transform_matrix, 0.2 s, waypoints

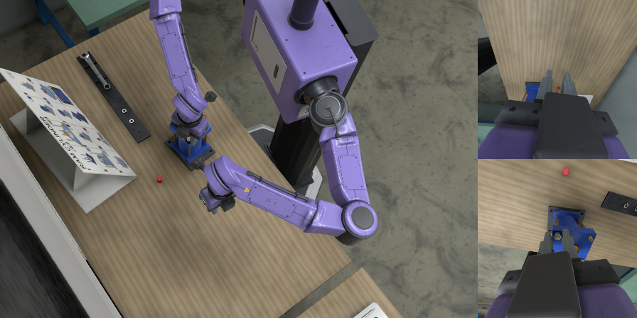R 383 68 174, 0 0 -100, 60 -80 0, 22. L 402 320 261, 0 0 -100, 98 17 0, 22. Base. Camera 667 755 1688, -24 -34 -91, -91 40 9
right matrix: 0.802 0.597 -0.001 0.383 0.597 -0.802 0.002 0.068 0.000 -0.003 -1.000 0.174; gripper: 0.022
left matrix: -0.173 0.985 0.004 0.402 0.985 0.173 0.003 0.320 0.002 0.004 -1.000 0.261; gripper: 0.022
base: 0.000 0.000 0.000

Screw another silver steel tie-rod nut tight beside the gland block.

right matrix: 0.290 0.957 0.001 0.383 0.957 -0.290 0.000 0.069 0.001 0.001 -1.000 0.174
left matrix: -0.173 0.985 0.004 0.402 0.985 0.173 0.004 0.320 0.003 0.004 -1.000 0.261
